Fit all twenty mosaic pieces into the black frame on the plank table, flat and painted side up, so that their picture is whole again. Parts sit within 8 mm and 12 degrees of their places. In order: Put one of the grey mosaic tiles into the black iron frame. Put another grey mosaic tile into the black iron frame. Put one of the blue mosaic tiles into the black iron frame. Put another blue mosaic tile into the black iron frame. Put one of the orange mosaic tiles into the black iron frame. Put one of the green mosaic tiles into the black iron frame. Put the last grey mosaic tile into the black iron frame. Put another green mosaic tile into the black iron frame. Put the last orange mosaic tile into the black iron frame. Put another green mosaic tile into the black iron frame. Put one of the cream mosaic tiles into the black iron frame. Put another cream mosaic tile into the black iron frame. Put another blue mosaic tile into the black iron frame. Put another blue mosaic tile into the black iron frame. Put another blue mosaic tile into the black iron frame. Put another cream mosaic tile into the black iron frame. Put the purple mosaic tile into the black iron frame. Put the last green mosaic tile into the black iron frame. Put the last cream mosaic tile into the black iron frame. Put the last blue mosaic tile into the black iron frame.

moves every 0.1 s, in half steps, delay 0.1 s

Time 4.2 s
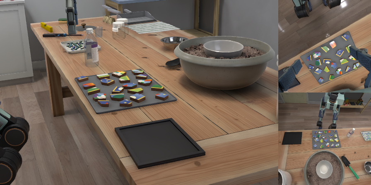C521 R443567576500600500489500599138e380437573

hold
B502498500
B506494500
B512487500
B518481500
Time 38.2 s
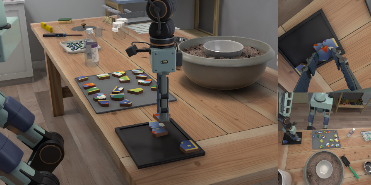C521 R515608489500600500501500600045e460474511

R523516420499524498500
R516518443497518499500
R511518466497510499500
R504510486
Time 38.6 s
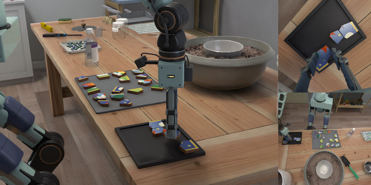C521 R518612476500600500515500599045e462481504

R501502496
R500498500500500500500
hold
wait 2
R500504500
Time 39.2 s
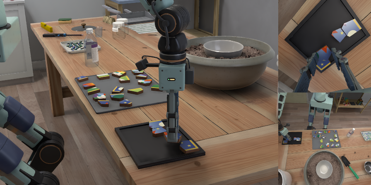C521 R518613476500600500515500599045e462481504

R500506500500502500500
R500508500
R500510500
R500512500
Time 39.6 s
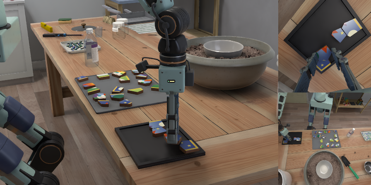C521 R518614476500600500516500599045e463483504

R500512500
R502510499
R500510500
hold
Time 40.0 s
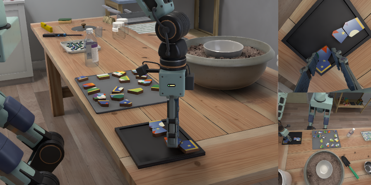C521 R519617475500600500516500599045e464484504

hold
hold
R500500500500500500510
R500500500500500500506
hold
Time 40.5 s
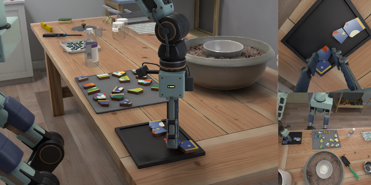C521 R518617476500600500516500599048e464485504

hold
R500498500
R500488500
R499478503
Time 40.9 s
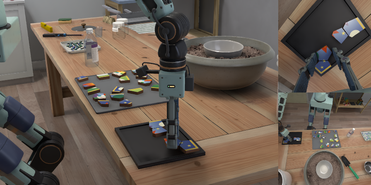C521 R518616476500600500516500599051e463484504

R494476513500498500500
R486480526500496500493
R470484547501492502500
R458484568501490502500
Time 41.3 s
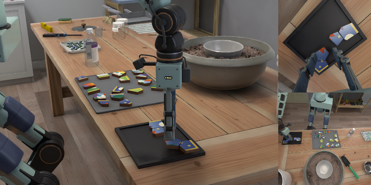C521 R515612481500600500513500599045e461477507

R446486587500486500500
R437486599500486500500
R435488604501484502500
R437492603501484502500
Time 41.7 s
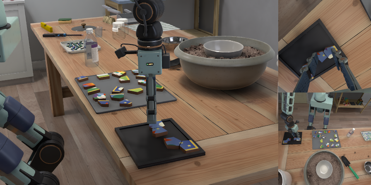C521 R502609502501600500502500600044e457466517

R436496606501484502500
R435496604501484502500
R435496604503484501500
R435498604503484501500
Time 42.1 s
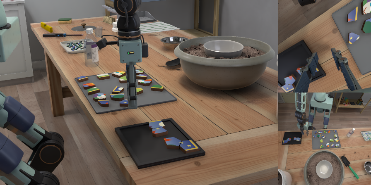C521 R488608525500600500490500599044e452458529

R436500601500486500500
R435500604500486500500
R437502603501484502500
R439504602501484502500
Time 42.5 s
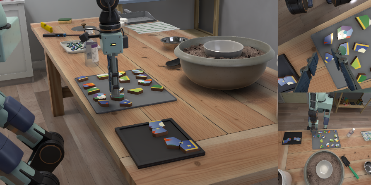C521 R474608547501600500478500598044e448454545

R437506603501484502500
R435506604501484502500
R435508604502486499500
R436512601502486499500
